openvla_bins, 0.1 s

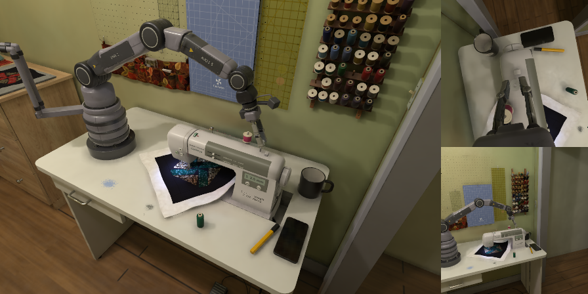R 128 -23 799, 35 85 40, -43 52 -74, 19. Camera 690, 2 -81 -58

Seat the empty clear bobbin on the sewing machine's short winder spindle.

127 129 129 128 128 128 1
